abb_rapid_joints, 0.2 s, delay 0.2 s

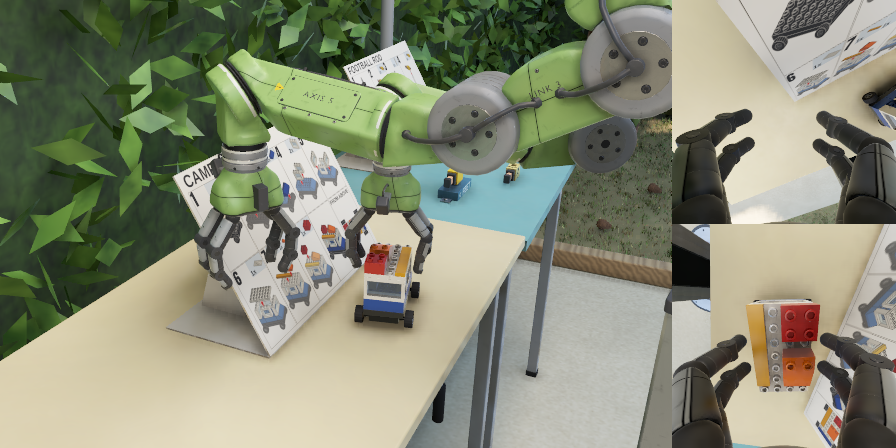R joints -34 -3 9 99 131 133 143, 369 -1 98, 0 0 -100, 92 39 0, 82, tips 19 -49 147, 18 48 146, -18 48 146, -18 -49 147. L joints 7 -32 80 49 40 -119 101, 452 244 160, 2 0 -100, -38 -93 0, 71, tips 18 43 146, 18 -43 145, -18 -43 145, -18 43 145. Torso joints 831. Base. Camera -162 934 629, 51 -76 -40, -83 -56 0
T_ROB_R: MoveAbsJ [-34.2,-3.1,9.2,98.8,131.3,132.7,142.7], vmax, fine, tool0;
T_ROB_R: g_MoveTo 81.7;
T_ROB_R: Set_thumb [18.6,-49.2,146.7];
T_ROB_R: Set_index [18.4,48.4,146.2];
T_ROB_R: Set_middle [-18.4,48.4,146.5];
T_ROB_R: Set_ring [-18.4,-49.1,146.8];
T_ROB_L: MoveAbsJ [7.3,-31.5,80.2,48.6,40.5,-118.6,100.7], vmax, fine, tool0;
T_ROB_L: g_MoveTo 70.5;
T_ROB_L: Set_thumb [18.4,43.3,145.6];
T_ROB_L: Set_index [18.4,-43.3,145.4];
T_ROB_L: Set_middle [-18.4,-43.2,145.4];
T_ROB_L: Set_ring [-18.4,43.5,145.3];
Set_torso [830.8];
Set_base [0.0,0.0,0.0];

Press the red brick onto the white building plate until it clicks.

T_ROB_R: MoveAbsJ [-34.7,-6.8,15.7,104.5,122.7,143.8,135.0], vmax, fine, tool0;
T_ROB_R: g_MoveTo 82.7;
T_ROB_R: Set_thumb [18.6,-49.4,146.7];
T_ROB_R: Set_index [18.4,48.8,146.2];
T_ROB_R: Set_middle [-18.4,48.8,146.5];
T_ROB_R: Set_ring [-18.4,-49.6,146.7];
T_ROB_L: MoveAbsJ [7.2,-31.6,80.2,48.7,40.5,-118.6,100.7], vmax, fine, tool0;
T_ROB_L: Set_thumb [18.4,43.4,145.6];
T_ROB_L: Set_index [18.4,-43.2,145.4];
T_ROB_L: Set_middle [-18.4,-43.5,146.0];
T_ROB_L: Set_ring [-18.4,43.1,145.3];
Set_base [-0.1,0.0,0.0];
